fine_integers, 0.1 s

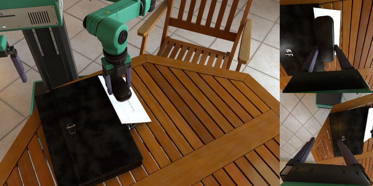R 463 -2 980, 0 0 -100, 0 100 0, 80. L 428 306 847, 0 1 -100, -31 95 1, 55. Camera 1025 280 1556, -62 10 -78, 16 99 0
46337,-202,98016,10,-31397,41,8000,42797,30587,84746,4887,-31024,-169,5537

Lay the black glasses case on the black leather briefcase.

46288,-197,98037,10,-31409,18,8000,44437,25773,84746,4475,-31049,-27,4691
